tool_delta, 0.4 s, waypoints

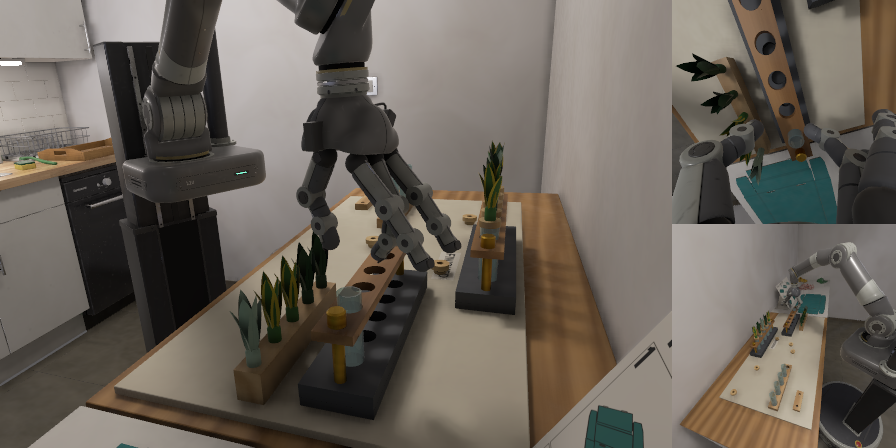R 12 199 558, 2 100 -1, 76 -2 -64, 55, tips 0 -40 175, 30 116 164, 0 38 178, -30 116 164. Camera 380, -2 30 95, 100 5 0

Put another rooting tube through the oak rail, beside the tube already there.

R631428489501500500501t500499500i500507494m500500500r500509493
